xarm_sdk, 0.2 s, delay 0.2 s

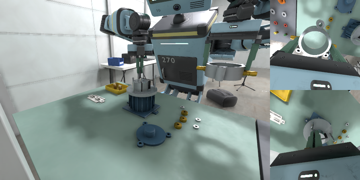R 450 -34 182, -1 0 -100, -71 70 0, 4. L 417 294 243, 1 0 -100, 1 -100 0, 104. Base. Camera 915 335 311, -71 -61 -36, -65 76 -1
right.set_servo_cartesian([450.2, -33.9, 182.3, 179.7, -0.6, -134.6])
right.set_gripper_position(29)
left.set_servo_cartesian([417.4, 294.1, 243.3, 179.9, -0.5, 0.3])
left.set_gripper_position(801)
base.move(0.0, 0.0, 0.0)

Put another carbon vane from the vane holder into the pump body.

right.set_servo_cartesian([450.5, -33.8, 173.2, 180.0, 0.0, -135.1])
right.set_gripper_position(0)
left.set_servo_cartesian([417.3, 293.9, 244.7, 179.9, -0.5, 0.3])
left.set_gripper_position(693)
base.move(0.0, -0.1, 0.0)
